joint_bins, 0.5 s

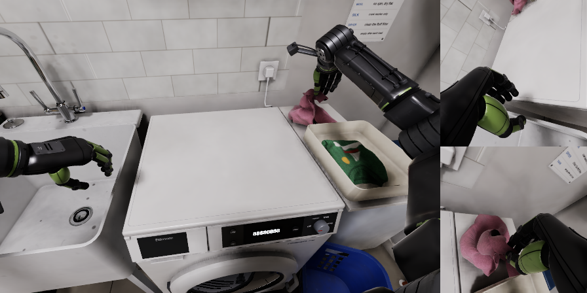R joints 88 58 -68 70 43 -85 53, 593 -545 1012, 5 -14 -99, 65 -75 14, 0, tips 15 41 123, 21 56 125, 4 57 125, -12 53 121, -28 55 110. L joints 93 65 -83 120 93 -52 -9, 449 158 977, 22 -5 -97, -44 88 -15, 35, tips 15 -22 124, 21 -72 125, 4 -71 125, -12 -72 122, -27 -74 109. Torso joints 342. Base. Head -18 42. Camera 102 -27 1318, 71 -23 -67, -31 -95 0

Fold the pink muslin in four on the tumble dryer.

138 141 132 181 149 128 119 0 128 128 128 128 128 128 128 128 128 128 128 128 128 128 128 129 128 128 128 129 127 128 93 128 128 128 128 128 128 128 128 128 128 128 128 128 128 128 126 128 128 128 128 128
